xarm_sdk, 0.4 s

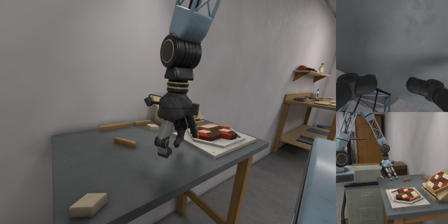R 468 22 71, 1 0 -100, 31 -95 1, 39, tips 0 -33 158, 30 124 157, 0 30 160, -30 124 157. Base. Camera 183 343 295, 68 -69 -24, -70 -71 7
arm.set_servo_cartesian([467.9, 21.6, 70.8, 179.6, -0.4, 18.0])
arm.set_gripper_position(220)
arm.move_thumb(0.0, -32.6, 157.8)
arm.move_index(30.3, 124.5, 157.2)
arm.move_middle(0.0, 30.1, 159.8)
arm.move_ring(-30.3, 124.4, 157.1)
base.move(0.0, 0.0, 0.0)

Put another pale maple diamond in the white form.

arm.set_servo_cartesian([475.5, 136.0, 69.7, 180.1, -0.1, 34.1])
arm.set_gripper_position(223)
arm.move_thumb(0.0, -32.5, 157.9)
arm.move_index(30.3, 125.3, 156.9)
arm.move_middle(0.0, 30.2, 159.7)
arm.move_ring(-30.3, 124.4, 157.0)
